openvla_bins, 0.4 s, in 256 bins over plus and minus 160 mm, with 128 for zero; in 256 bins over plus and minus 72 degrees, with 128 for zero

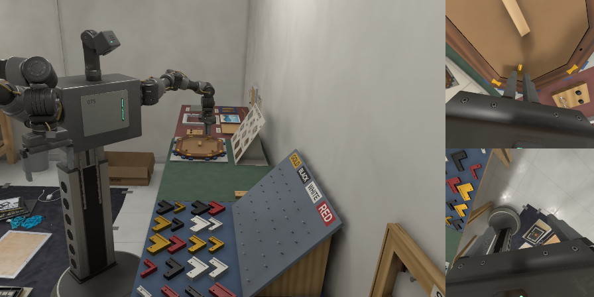R -506 65 1050, -5 93 37, -67 24 -70, 110. L -97 -99 2296, -1 91 41, -74 -28 61, 14. Base. Camera 1643, 5 -93 -37

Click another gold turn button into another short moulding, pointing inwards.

128 128 128 128 128 128 255 123 137 126 151 138 109 32 128 128 128
